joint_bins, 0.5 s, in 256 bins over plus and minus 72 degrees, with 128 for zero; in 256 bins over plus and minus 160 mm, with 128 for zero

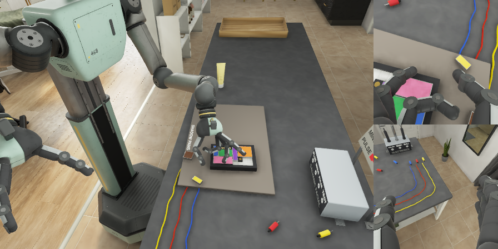R joints 48 125 -49 134 -31 -14 -154, 475 -536 1265, 81 -20 -56, -15 -98 13, 126, tips 0 -75 145, 23 74 147, 0 74 147, -23 74 147. L joints 29 -9 -15 80 -58 -58 113, 631 -126 991, 38 -60 -70, -84 -54 0, 57, tips 0 37 145, 23 -104 128, 0 -38 147, -23 22 98. Torso joints 846. Base. Camera 839 -632 1634, -39 65 -66, 89 46 -7

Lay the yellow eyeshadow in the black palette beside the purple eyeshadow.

128 128 128 128 128 128 128 255 128 128 128 128 128 128 128 128 128 128 128 128 145 127 136 97 102 149 112 114 128 128 128 128 128 128 128 128 128 128 128 128 128 128 128 128
